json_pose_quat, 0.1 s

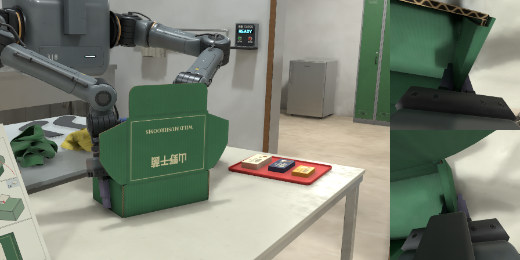R 508 -118 19, 24 -2 -97, -9 -100 0, 14. L 533 140 29, 26 -3 -97, 9 100 -1, 15. Base. Camera 1584 -776 465, -74 65 -19, 65 76 3
{"right": {"position": [0.508, -0.118, 0.019], "rotation": [0.006, 0.991, -0.047, 0.124], "gripper": 0.014}, "left": {"position": [0.533, 0.140, 0.029], "rotation": [0.130, 0.042, 0.991, -0.011], "gripper": 0.015}, "base": [0.000, 0.000, 0.000]}

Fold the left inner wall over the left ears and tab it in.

{"right": {"position": [0.507, -0.120, 0.007], "rotation": [0.008, 0.990, -0.045, 0.131], "gripper": 0.012}, "left": {"rotation": [0.129, 0.044, 0.991, -0.003], "gripper": 0.008}}
